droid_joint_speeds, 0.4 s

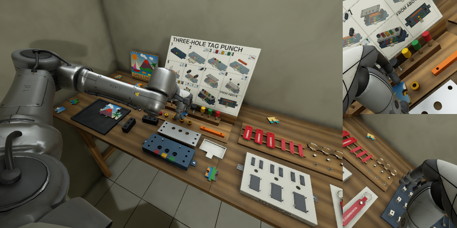R joints 49 116 -53 118 -79 42 -165, 479 -428 1049, 0 0 -100, 99 14 0, 104, tips 9 -10 133, 25 112 135, 7 113 135, -11 113 131. L joints 67 74 -78 133 43 -64 81, 587 221 939, 0 -4 -100, -99 12 0, 21, tips 15 -24 123, 18 -74 124, 7 -49 68, -11 -47 61. Torso joints 678. Base. Head 28 42. Camera 128 38 1384, 66 35 -67, 47 -88 0

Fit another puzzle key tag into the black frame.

[0.00, -0.01, 0.00, 0.00, -0.01, 0.00, 0.00, 0.00, 0.000, 0.000, 0.000, 0.000, 0.000, 0.000, 0.000, 0.000, 0.000, 0.000, 0.000, 0.000, -0.16, 0.54, -0.02, -0.09, 0.15, 0.51, -0.34, 0.95, 0.000, 0.000, 0.000, 0.000, 0.000, 0.000, 0.000, 0.000, 0.000, 0.000, 0.000, 0.000, 0.002, 0.000, 0.000, 0.000, 0.00, 0.00]
